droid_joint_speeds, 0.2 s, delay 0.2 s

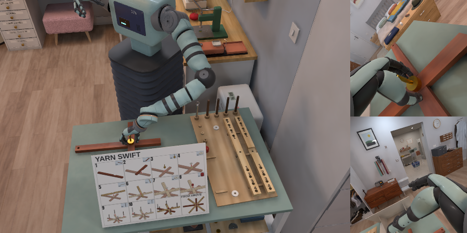R joints 103 56 -50 129 -134 68 -62, 342 72 596, -2 91 -42, 100 4 4, 81, tips 13 -10 103, 18 89 104, 3 90 105. L joints 32 64 -56 94 88 -39 -12, 438 276 34, -1 2 -100, -66 75 2, 38, tips 13 -14 104, 20 -64 105, 5 -64 105. Torso joints 349. Base. Camera 1091 1012 1185, -56 -41 -72, -59 81 -1

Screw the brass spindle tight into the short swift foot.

[0.00, 0.00, 0.00, 0.00, 0.00, 0.00, 0.00, 0.00, 0.000, 0.000, 0.000, 0.000, 0.000, 0.000, 0.000, 0.000, 0.000, -0.19, -0.10, 0.23, 0.12, -0.52, -0.27, 0.81, 0.65, 0.000, -0.005, 0.000, 0.000, 0.010, 0.000, 0.000, 0.005, 0.000, 0.000, 0.000, 0.000, 0.00]
